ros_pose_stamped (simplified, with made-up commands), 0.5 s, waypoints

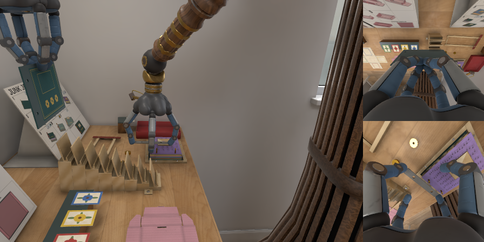R 554 -23 83, 1 0 -100, -96 -28 -1, 117, tips 0 -68 179, 68 0 179, 0 68 179, -68 0 178. L 738 278 366, -10 -3 -99, 88 -47 -7, 3, tips 0 11 178, 11 1 178, 0 -11 178, -12 0 177. Base. Camera 318 795 434, 15 -94 -30, -98 -18 6
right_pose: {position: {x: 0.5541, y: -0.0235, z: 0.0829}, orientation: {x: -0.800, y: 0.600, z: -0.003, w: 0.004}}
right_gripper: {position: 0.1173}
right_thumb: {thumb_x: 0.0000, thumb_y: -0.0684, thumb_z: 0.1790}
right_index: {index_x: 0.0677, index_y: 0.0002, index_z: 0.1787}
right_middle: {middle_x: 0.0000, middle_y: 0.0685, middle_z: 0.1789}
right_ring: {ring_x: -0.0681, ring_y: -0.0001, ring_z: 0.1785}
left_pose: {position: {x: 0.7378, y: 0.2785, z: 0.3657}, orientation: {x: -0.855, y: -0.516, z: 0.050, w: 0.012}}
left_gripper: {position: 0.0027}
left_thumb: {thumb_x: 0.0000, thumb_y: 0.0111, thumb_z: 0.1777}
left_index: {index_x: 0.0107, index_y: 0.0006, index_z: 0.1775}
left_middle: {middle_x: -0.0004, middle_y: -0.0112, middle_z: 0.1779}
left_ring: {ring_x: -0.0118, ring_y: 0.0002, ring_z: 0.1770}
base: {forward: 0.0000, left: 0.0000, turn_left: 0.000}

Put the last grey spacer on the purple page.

right_pose: {position: {x: 0.5023, y: -0.0417, z: 0.0820}, orientation: {x: -0.803, y: 0.596, z: -0.002, w: 0.000}}
right_gripper: {position: 0.1023}
right_thumb: {thumb_x: 0.0000, thumb_y: -0.0672, thumb_z: 0.1784}
right_index: {index_x: 0.0680, index_y: 0.0002, index_z: 0.1787}
right_middle: {middle_x: 0.0000, middle_y: 0.0664, middle_z: 0.1788}
right_ring: {ring_x: -0.0685, ring_y: 0.0000, ring_z: 0.1785}
left_pose: {position: {x: 0.7379, y: 0.2785, z: 0.3658}, orientation: {x: -0.855, y: -0.516, z: 0.049, w: 0.012}}
left_gripper: {position: 0.0000}
left_thumb: {thumb_x: -0.0010, thumb_y: -0.0109, thumb_z: 0.1620}
left_index: {index_x: -0.0184, index_y: -0.0052, index_z: 0.1565}
left_middle: {middle_x: 0.0099, middle_y: 0.0144, middle_z: 0.1603}
left_ring: {ring_x: 0.0107, ring_y: 0.0135, ring_z: 0.1614}
